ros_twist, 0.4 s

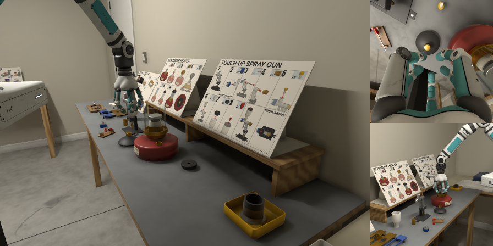R 430 358 167, 0 -1 -100, -14 -99 1, 41, tips 0 -29 145, 27 -9 144, 17 23 144, -16 22 145, -26 -8 145. Camera 454 -646 402, 22 93 -30, 97 -23 -1

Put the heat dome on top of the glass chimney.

twist: {linear: {x: -0.020, y: 0.024, z: -0.166}, angular: {x: 0.01, y: -0.01, z: 0.25}}
gripper: {position: 0.033}
thumb: {thumb_x: 0.000, thumb_y: 0.007, thumb_z: -0.001}
index: {index_x: -0.011, index_y: 0.004, index_z: -0.003}
middle: {middle_x: -0.006, middle_y: -0.010, middle_z: -0.003}
ring: {ring_x: 0.008, ring_y: -0.010, ring_z: -0.003}
little: {little_x: 0.012, little_y: 0.004, little_z: -0.003}
